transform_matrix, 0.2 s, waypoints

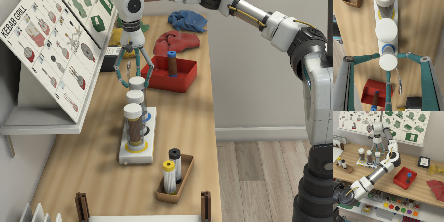R 636 -173 184, 0 0 -100, 85 -52 0, 60, tips 0 -37 199, 31 18 199, -32 18 199. Base. Camera 401 1331 1042, 8 -84 -54, -100 -6 -5
matrix: 0.519 0.855 -0.001 0.636 0.855 -0.519 -0.001 -0.173 -0.002 0.000 -1.000 0.184; gripper: 0.060; thumb: 0.000 -0.037 0.199; index: 0.031 0.018 0.199; middle: -0.032 0.018 0.199
base: 0.000 0.000 0.000

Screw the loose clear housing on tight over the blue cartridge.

matrix: 0.557 0.831 -0.002 0.635 0.831 -0.557 0.000 -0.173 -0.001 -0.001 -1.000 0.185; gripper: 0.052; thumb: 0.000 -0.033 0.199; index: 0.028 0.017 0.199; middle: -0.028 0.016 0.199
base: -0.001 0.000 0.000
